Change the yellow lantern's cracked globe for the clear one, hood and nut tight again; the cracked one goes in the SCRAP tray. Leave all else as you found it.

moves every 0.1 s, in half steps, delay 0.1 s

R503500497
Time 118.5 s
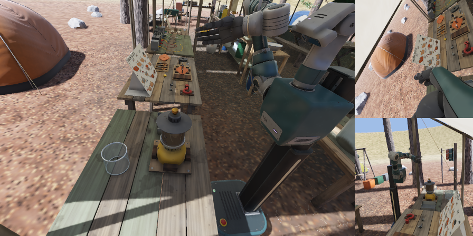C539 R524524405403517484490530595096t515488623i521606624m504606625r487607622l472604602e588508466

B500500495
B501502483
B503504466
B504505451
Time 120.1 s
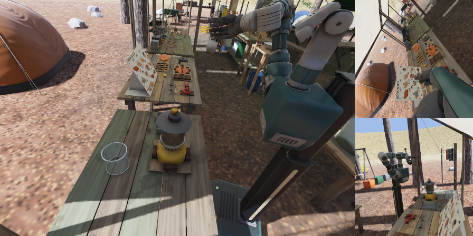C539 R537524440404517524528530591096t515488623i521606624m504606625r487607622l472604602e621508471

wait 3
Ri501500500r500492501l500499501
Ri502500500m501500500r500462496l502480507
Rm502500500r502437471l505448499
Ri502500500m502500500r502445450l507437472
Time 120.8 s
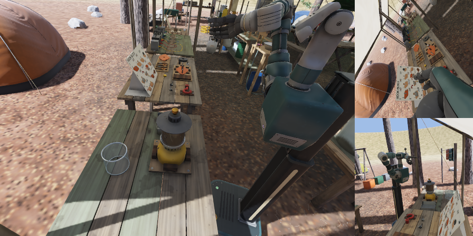C539 R537524440404517524528530591096t515488623i522605624m504606625r487583622l473593607e621508471

Rr502471450l505456452
Rr501494474l502485459
Rl500500480
Rr501500498
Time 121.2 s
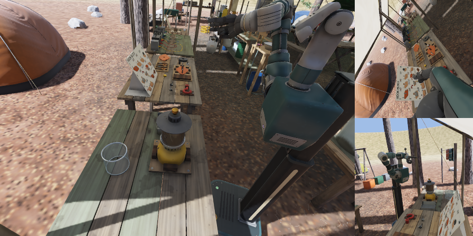C539 R537524440404517524528530591096t515488623i524605624m506606625r490540570l478539563e621508471

R500502497l501500498
R500510500495500497500r500500498
R498524507488500492500r500500498
R497542513479502486500e505514516
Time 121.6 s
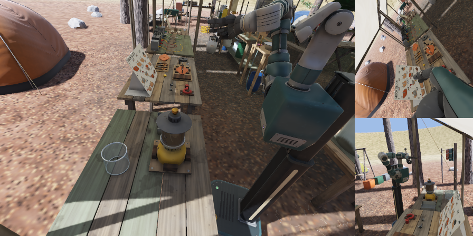C539 R537526440405520523529532590096t515488623i524605624m506606625r490540568l479539560e620508471

R498562517469504481500e508516519
R500578516458504477500e507522528
R503594513450504473500e505530535
R509604508441508471500e507536538
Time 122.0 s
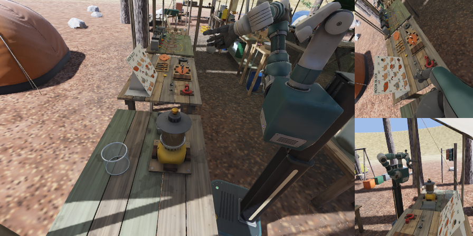C539 R537541444410538519537550578096t515488623i524605624m506606625r490540567l479539560e621511475

R516610497431512468500e509540539
R525608483423516465500e510546544
R532602469416520465500e511552545
R532588456410526465500e515556544
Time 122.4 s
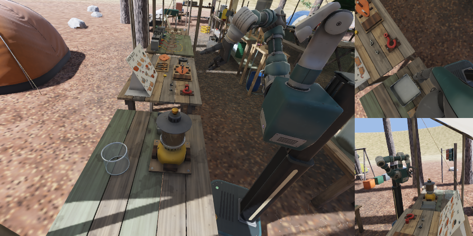C539 R541566443422563500558571539096t515488623i524605624m506606625r490540567l479539560e623519483

R531570446404532464500e515558541
R528550442403538463500e517562540
R519528444403544463500e519566539
R505510449405546461500e519568536
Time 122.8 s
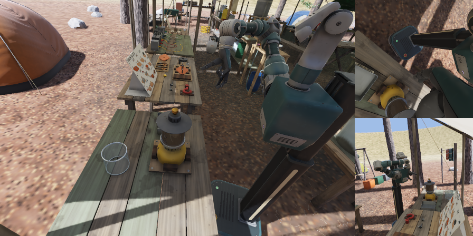C539 R548580430436570470576558471096t515488623i524605624m506606625r490540567l479539560e626531492

R494494461409550460500e518568532
R484484474413550459500e520566528
R474480490418550458500e522564524
R468482505426548459500e521562519
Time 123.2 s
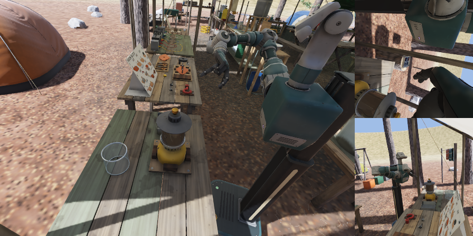C539 R545578423439561450563499423096t515488623i524605624m506606625r490540567l479539560e630544498

R464486516433544462500e520556515
R465492523440540464500e520552512
R467498526450534466500e518544509
R474502526459528471500e515538506
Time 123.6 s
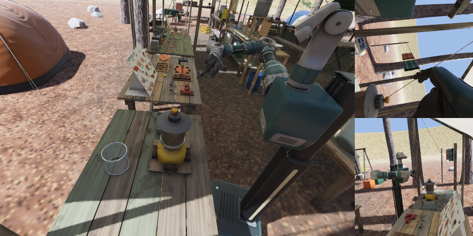C539 R537575427437552442528446421096t515488623i524605624m506606625r490540567l479539560e633555501

R479504522468522480500
R486504514479514486500
R492502506488508492500
hold
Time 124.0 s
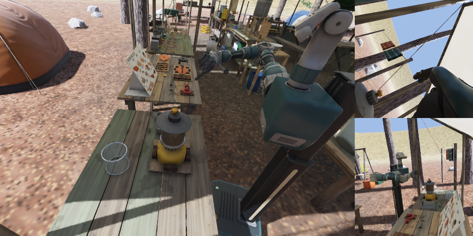C539 R533576432436549440508428432096t515488623i524605624m506606625r490540567l479539560e636561502

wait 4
R502498496
R503498495
hold
hold
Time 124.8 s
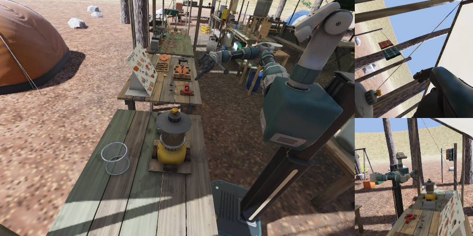C539 R533576432436549441507427432096t515488623i524605624m506606625r490540567l479539560e636562502

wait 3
R501498502499500498500
R504496505
R506496508500500497500
R506496511499502496500
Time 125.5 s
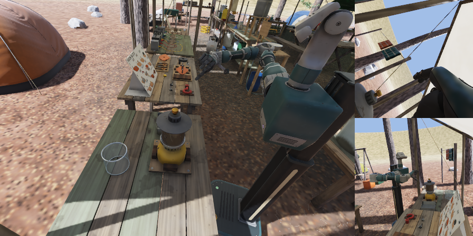C539 R533575432436549440507426433096t515488623i524605624m506606625r490540567l479539560e637562502

R506496513497502497500e514508499
R507494515496500495500e513514500
R510494515498500494500e516520500
R511496517497500493500
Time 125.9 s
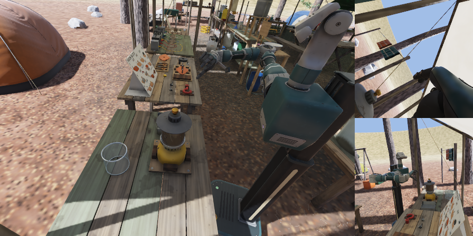C539 R535574436438550440504425434096t515488623i524605624m506606625r490540567l479539560e639564502

R511494517497500493500
R511496517495500491500
R508498517496498488500e510528500
R507500515496498488500
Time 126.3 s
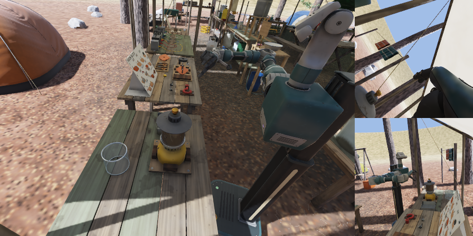C539 R537574440440551438500423436096t515488623i524605624m506606625r490540567l479539560e642571502

R509498511496496488500
R508500509494496487500
R505502506496494485500
R501504502496494483500
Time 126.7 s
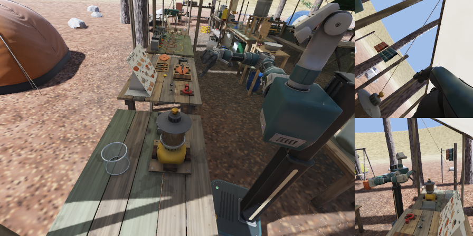C539 R539574444447554435494421439096t515488623i524605624m506606625r490540567l479539560e643575502

R499504498498492481500e471604503
R496506495498492481500e463640505
R489504483500488477500
R479508471503484472500e426578503
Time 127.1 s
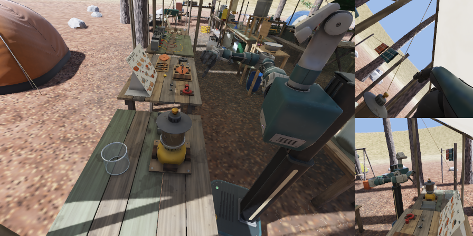C539 R541575446454557432487420442096t515488623i524605624m506606625r490540567l479539560e642579502

R479504471504488473500e434536502
R484500477507492477500e450510502
R487500477510492477500e453500502
R484498474511492476500e443500500
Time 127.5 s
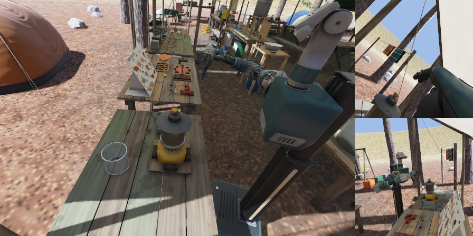C539 R537576441473566430477425438096t515488623i524605624m506606625r490540567l479539560e628590503

R474498467511492478500e436500497
R463498458513488484500e420498493
R454496442514484492500e403496485
R448496426513480497500e390492475
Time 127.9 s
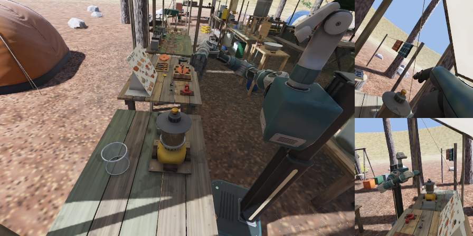C539 R532577435489574434471434431096t515488623i524605624m506606625r490540567l479539560e612590502

R447496415516478500500e387480468
R453494410520478502500e393466463
R460492409522478502500e397458455
R467494411525480503500e406450450
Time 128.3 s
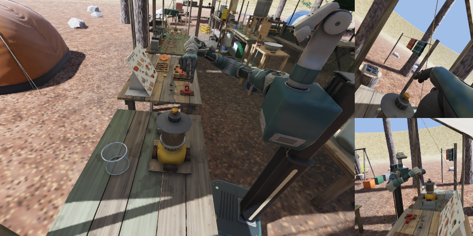C539 R520577419500582442482443420096t515488623i524605624m506606625r490540567l479539560e588586496

R469496414528484503500e417442448
R476498419529486505500
R481500425531488506500e438442445
R484500433531488506500e449440446
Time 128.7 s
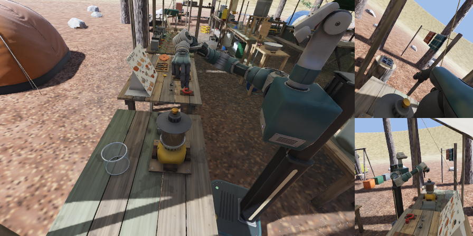C539 R513576402506592461494461408096t515488623i524605624m506606625r490540567l479539560e569574485

R486500442528490506500e457442447
R488502450526494507500e470444453
R492500458525496508500e475450456
R494498464522496508500e480456459
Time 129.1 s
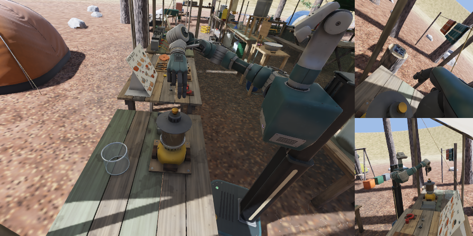C539 R509577391505598482502482402096t515488623i524605624m506606625r490540567l479539560e559561474

R493500469519496505500
R494502477515498503500
R496500483511500504500
R498500488508500504500
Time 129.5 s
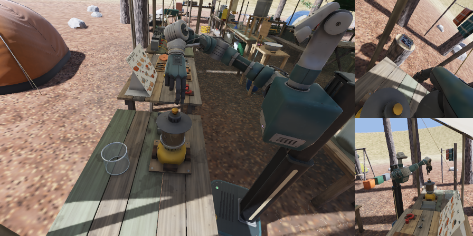C539 R507577385502600496505496400096t515488623i524605624m506606625r490540567l479539560e555553466

hold
hold
hold
R500518500t500504501i500493501m500496500
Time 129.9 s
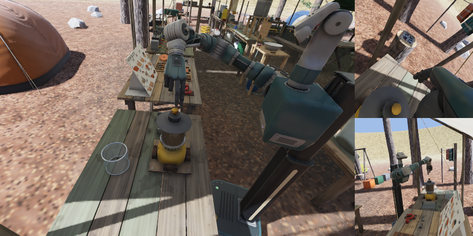C539 R507577384500600500505500400096t515488623i524605624m506606625r490540567l479539560e555552464

R498538501t500510501i500487501m500490500
R497550503t500511501i500486501m500488500
R497550503t500512500i500488500m500488500
R498548501t500512500i500489500m500488500
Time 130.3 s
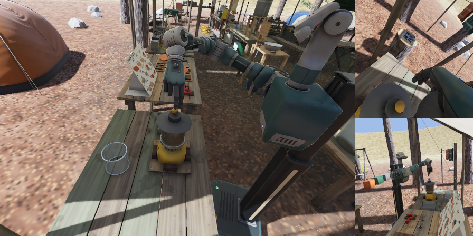C539 R506584385500600500505500400084t515496624i524593626m506598625r490540567l479539560e555555466

R499542498t500513500i500489500m500488500
R500538497t500514500i500489500m500488500
R500534497t500512500i500495500m500488500
R502520499t500503500i500495500m500495500
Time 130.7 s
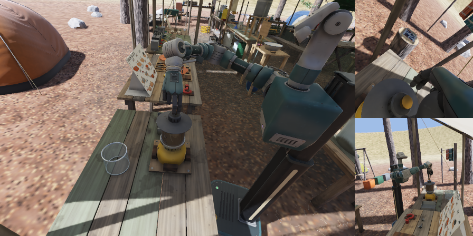C539 R505594386500600500505500400056t515511624i524580626m506583625r490540567l479539560e554560467

Rt500502500i500497500m500495500
Rt500498500i500499500m501500500
Rt500509499i499495499m500494499r500501498l500500499
Rt500502500i500496500m500497500r500500499l500501500
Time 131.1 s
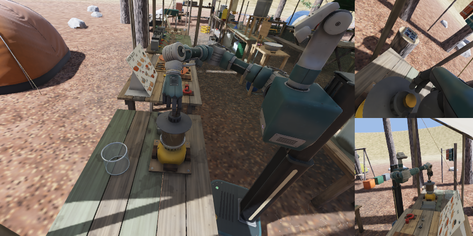C539 R505596386500600500505500400045t515516624i524575626m506576625r490540567l479539560e554561468

Rt500504500i500495500m500495500l500501500
Rt500503500i500496500m500496500l500500501
Rt500504500i500495500m500495500
Rt500504500i500495500m500495500
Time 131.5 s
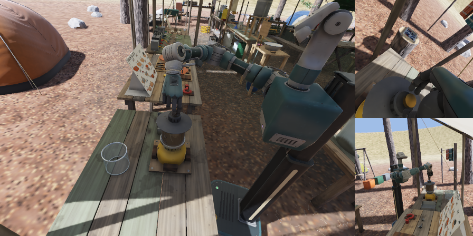C539 R505596386500600500505500400035t515521624i524570625m506571625r490540566l479540560e554561468

Rt500504500i500495500m500496500
Rt500504500i500495500m500495500
Rt500504500i500495500m500495500
Rt500499500i500495500m500495500
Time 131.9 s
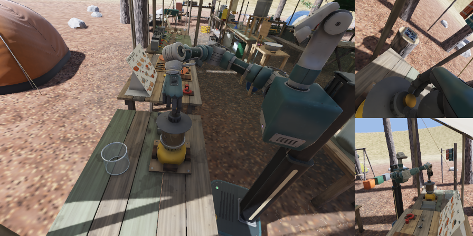C539 R505596386500600500505500400025t515525624i524564625m506565625r490540566l479539560e554561468

Ri500500499m500495500
Rt501513497i499494498m500495498r500501499l500500499
Rt502527492i498489496m499491495r500500497l500500497
R502500499500498500500t503532489i498486495m499489494l501500497
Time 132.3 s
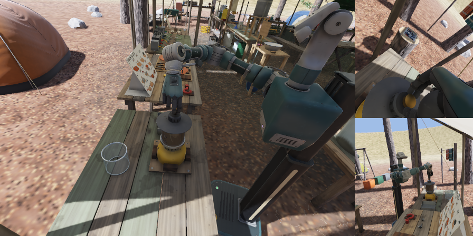C539 R505596385500600500505500400023t515524624i524563625m506562626r490540566l479539560e554561467

R503500497500488500500t502524492i498488496m499491495r500500497
R502500496500476500500t502524492i498487496m500490495r500500497l501501497
R503500495500464500500t502525491i498486495m500489495
R505500496500456500500t501529490i498484495m500488495r500500497
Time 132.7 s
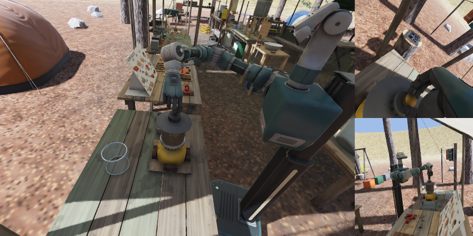C539 R505596386500600500514500401020t516527624i524563625m505561625r490540562l479539557e553562466

R505500496500446500500t500532487i497482493m500487494r500500497l500500498
R506500495502434499500t498532487m500487494l500500498
R507500497503422500500i497481493r500501497l500500498
R507502497500410500500t496532487l500501498e467494418
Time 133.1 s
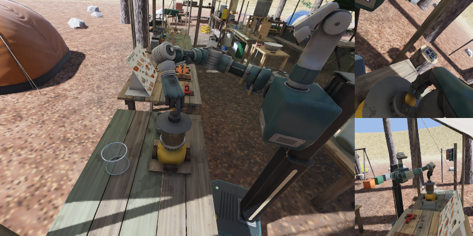C539 R505596386500600500550500413019t520528624i523563625m505560624r491540559l479540554e548564457

R507502497500398500500e476464409
R506502498502392499500e484440400
R506502495503400500500i497484494r499501499l500501499e496420403
R505502493503410500500e513404405
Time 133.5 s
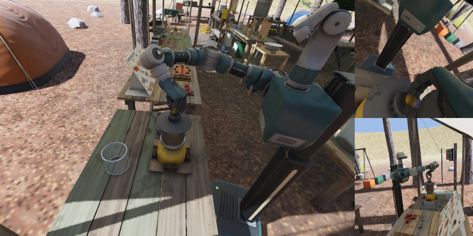C539 R506596386500600499595500467019t515527624i525561625m505561625r491541557l479541552e543557440

R505504496502414499500e526404402
R503504497502404499500r500502499e528424408
R502504499500394500500
R504504499502388499500
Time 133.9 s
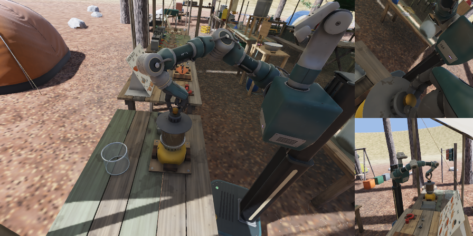C539 R506596386500600500594500533019t515527624i525561625m505561625r490542556l478542551e547538421

R503504500502386499500e504494512
R503502497502386499500e494512541
R503502497500388500500e491522559
R502502499498388501500e494520566
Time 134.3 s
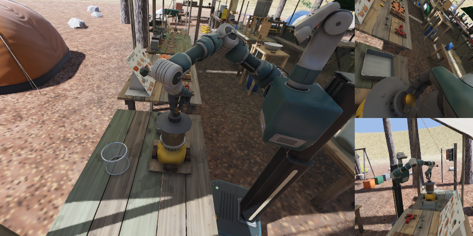C539 R506596387500600500539500592019t515528624i525561625m505561625r490543555l478542551e548535422

R502500496498386501500e512494565
R502500496501386502500e532460559
R502500496501388502500
R502500496500388500500t503532487i495483493m500485493
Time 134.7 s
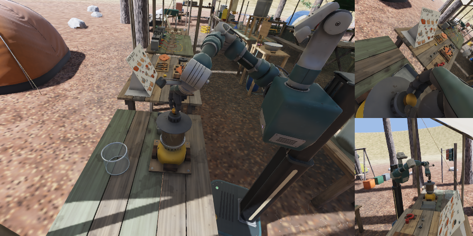C539 R505596387500600500459500591019t514528624i525561625m505562625r490543555l478542551e551533435

R500498497500386500500
R500498497500386500500
R500498497500388500500
R500498497498390501500
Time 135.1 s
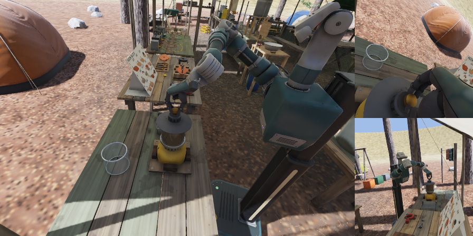C539 R505596386501600500405501531019t513528624i523562625m505562625r490543555l478542551e557535454

R500498497498396501500
R500498497498416501500
R499498498498438501500
R499498498498466501500
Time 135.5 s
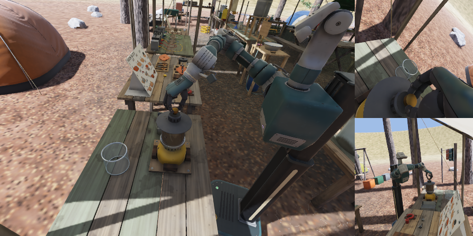C539 R506596386501600500408501460019t514528624i523562625m505562625r490543555l478542551e562546470

hold
hold
Rt503530488
R499498498500504500500t501515496i499492497m500493497
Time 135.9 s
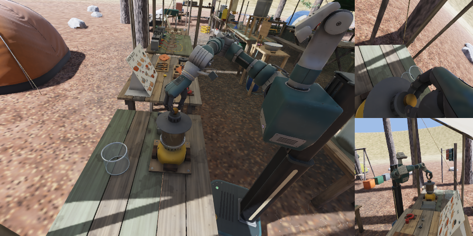C539 R505596386500600500415500447019t514528624i523562625m505562625r490543555l478542551e562549472

R499498498501508502500t500499500i500501500m500500501
R499498498501516502500m500501500
R500498497500528500500t500499500i500502500m500502500
R502500499500548500500t500499499i500502500m500503499
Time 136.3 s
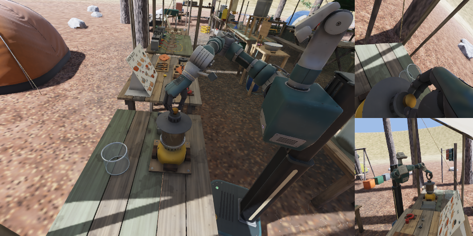C539 R505596386500600500411500454023t514525624i523564626m505563625r490543555l478542551e562548472

R503500497500568500500t500498500i500503500m500504500
R505500496500588500500t501494500i500509500m500508500r500499502l500499501e483448437
R502500496500604500500t501496500i500507500r500498506l501498505
R502498496501612502500t501498500m501505500r500498504l500498504
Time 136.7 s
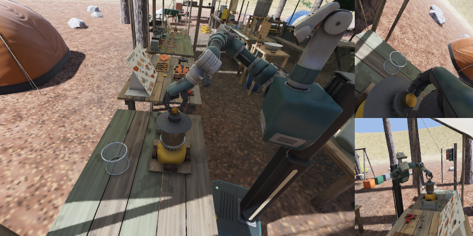C539 R505596386501600500400501508033t514521624i523570626m505569625r490543556l478541551e560540463

R503500497500614500500r500498507l501498504
R504500499500614500500l500499504
R506502501502612499500t500501500r500499504e479486401
R506500498502612499500r500500502e471518416
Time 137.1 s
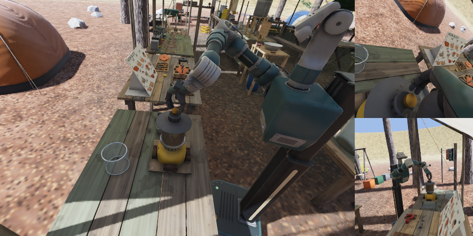C539 R505596387500600499439500579037t515520624i523572626m506572625r490540564l479539557e553533443

R505500496500614500500r500500502l500500502
R503504497499614498500e477524436
R504502499502612499500e494496433
R506500498502612499500e505486437
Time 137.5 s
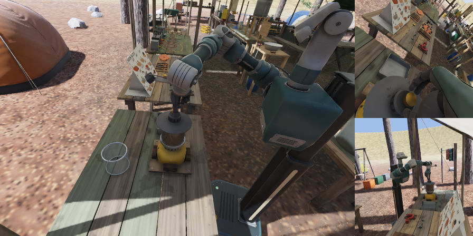C539 R506596386500600499519501598036t515521624i523572626m506572625r490540566l478539560e548537428

R506500498500612500500e505492449
R503498497498612501500e499504473
R502498499498612501500e486522508
R502500499500612500500e476546550
